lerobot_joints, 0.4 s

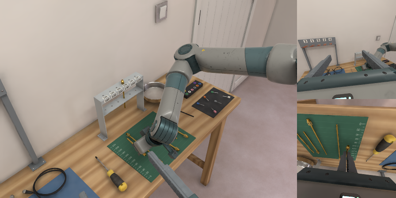R joints 66 45 -92 116 -141 100 124, 582 -324 62, 33 -43 -84, 78 63 -2, 4. L joints 41 21 -7 127 -107 73 1, 605 71 465, 48 -87 -12, -86 -49 11, 128. Torso joints 765. Camera 563 326 872, -3 -76 -65, -100 4 -1
{"right_j1.pos": 66.2, "right_j2.pos": 44.9, "right_j3.pos": -92.0, "right_j4.pos": 115.9, "right_j5.pos": -140.6, "right_j6.pos": 100.4, "right_j7.pos": 123.8, "right_grip.pos": 3, "left_j1.pos": 40.7, "left_j2.pos": 21.4, "left_j3.pos": -7.0, "left_j4.pos": 126.6, "left_j5.pos": -107.3, "left_j6.pos": 73.2, "left_j7.pos": 1.1, "left_grip.pos": 100, "t1.pos": 764.9}

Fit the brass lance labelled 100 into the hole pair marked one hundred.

{"right_j1.pos": 75.3, "right_j2.pos": 48.2, "right_j3.pos": -98.3, "right_j4.pos": 121.7, "right_j5.pos": -139.4, "right_j6.pos": 99.3, "right_j7.pos": 94.5, "right_grip.pos": 0, "left_j1.pos": 40.6, "left_j2.pos": 21.4, "left_j3.pos": -6.9, "left_j4.pos": 126.6, "left_j5.pos": -107.3, "left_j6.pos": 73.2, "left_j7.pos": 1.0, "left_grip.pos": 100, "t1.pos": 765.2}
